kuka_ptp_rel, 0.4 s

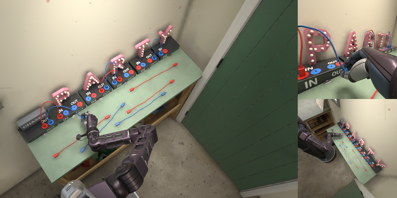R joints 30 49 -70 116 -28 -81 140, 502 -194 929, 72 19 -67, 53 -78 35, 7, tips 13 29 104, 20 47 105, 5 50 105, -9 36 47, -18 35 43. Torso joints 743. Base. Camera -17 -51 2285, 26 -34 -90, -62 -78 11

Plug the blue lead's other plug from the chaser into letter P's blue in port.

PTP_REL {A1 -12.95, A2 -17.02, A3 18.26, A4 -6.10, A5 -15.28, A6 0.21, A7 -0.79}
GRIP(0.0)
